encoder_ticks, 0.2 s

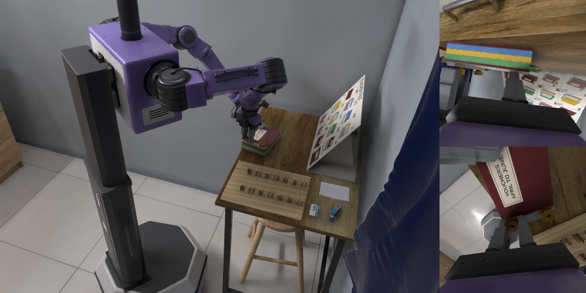R joints 95 19 48 92 -70 -58 -111, 468 -87 63, 1 0 -100, 29 -96 0, 24. L joints 83 0 23 54 79 -49 -128, 578 -41 56, 17 -86 -49, 98 18 1, 0. Torso joints 812. Base. Camera -339 -1093 992, 44 66 -61, 84 -54 1
3134,2262,2595,3099,1252,1388,780,24,2991,2050,2311,2660,2944,1494,592,0,812,0,0,2048

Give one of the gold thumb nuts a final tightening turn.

3164,2230,2551,3094,1285,1431,1149,0,2984,2044,2304,2649,2939,1495,603,0,812,0,0,2048
